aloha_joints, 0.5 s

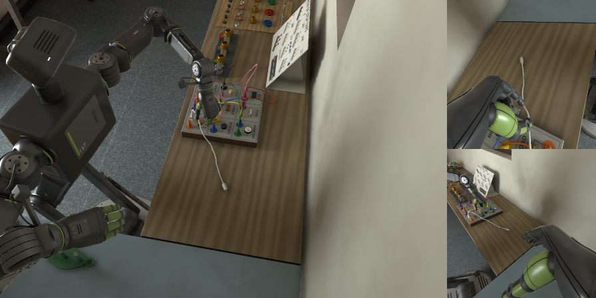R joints 72 74 -24 106 -52 98 -162, 324 -279 452, -31 38 -87, 77 64 1, 96, tips 15 -12 123, 21 106 124, 4 106 125, -13 107 122, -28 104 102. L joints 88 86 -95 120 97 -61 2, 349 314 162, -33 -5 -94, -81 53 25, 14, tips 15 -26 124, 15 -67 126, 7 -43 74, -10 -40 66, -21 -39 59. Torso joints 470. Base. Camera 722 -526 1247, -18 56 -81, 94 34 2
[1.532, 1.507, -1.662, 2.087, 1.701, -1.064, 0.041, 0.14, 0.015, -0.026, 0.124, 0.015, -0.067, 0.126, 0.007, -0.043, 0.074, -0.010, -0.040, 0.066, -0.021, -0.039, 0.059, 1.256, 1.284, -0.421, 1.844, -0.915, 1.708, -2.832, 1.00, 0.015, -0.012, 0.123, 0.021, 0.106, 0.124, 0.004, 0.106, 0.125, -0.013, 0.107, 0.122, -0.028, 0.104, 0.102, 0.470, 0.000, 0.000, 0.000]

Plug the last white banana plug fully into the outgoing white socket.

[1.454, 1.394, -1.687, 2.033, 1.597, -0.870, 0.475, 0.15, 0.015, -0.026, 0.124, 0.015, -0.067, 0.125, 0.006, -0.043, 0.074, -0.010, -0.040, 0.065, -0.021, -0.039, 0.059, 1.254, 1.286, -0.420, 1.845, -0.913, 1.707, -2.832, 1.00, 0.015, -0.012, 0.123, 0.021, 0.106, 0.124, 0.004, 0.106, 0.125, -0.013, 0.107, 0.122, -0.028, 0.104, 0.102, 0.470, 0.000, 0.000, 0.000]
